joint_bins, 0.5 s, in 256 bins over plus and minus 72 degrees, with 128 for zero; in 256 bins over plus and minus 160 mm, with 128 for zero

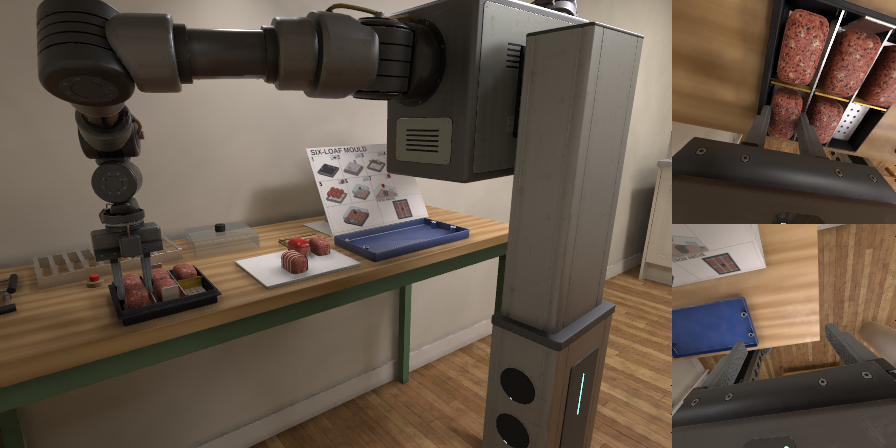R joints -29 127 23 115 -65 24 137, 428 -467 1162, 0 0 -100, 0 -100 0, 110. L joints 97 75 -123 96 -64 -1 -73, 397 576 929, -1 0 -100, -5 -100 0, 35. Torso joints 835. Base. Camera -410 699 1237, 77 -58 -25, -60 -80 -2

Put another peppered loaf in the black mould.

128 128 128 128 128 128 128 255 127 127 128 127 129 128 128 105 129 128 128 128
